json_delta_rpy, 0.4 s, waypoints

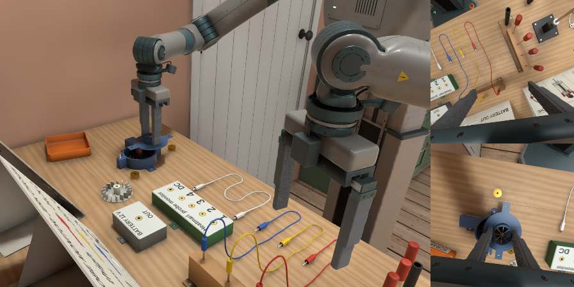R 616 -221 890, 1 0 -100, -27 96 0, 46. L 579 428 1037, 0 0 -100, 0 100 0, 128. Base. Camera 915 746 1396, -42 -78 -46, -89 45 5

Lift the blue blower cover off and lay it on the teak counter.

{"right": {"position": {"x": -61.7, "y": 48.2, "z": -45.5}, "rotation": {"roll": 0.2, "pitch": 0.4, "yaw": 0.0}, "grip": 0.33}, "left": {"position": {"x": 0.0, "y": 0.5, "z": -0.4}}}
